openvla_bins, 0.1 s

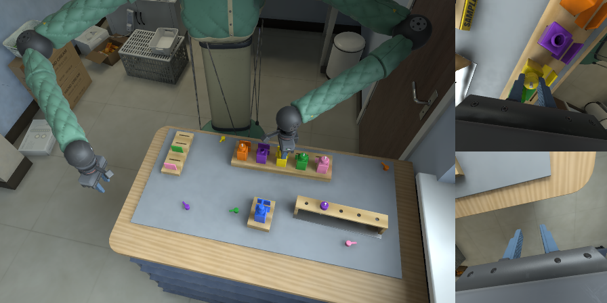R -466 124 1183, 5 56 82, -20 81 -55, 36. L 221 4 1254, 5 56 83, -7 -82 56, 27. Base. Camera 1159, -5 -57 -82

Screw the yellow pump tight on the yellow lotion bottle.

128 128 128 128 128 128 83 128 128 128 128 143 149 43 128 128 128
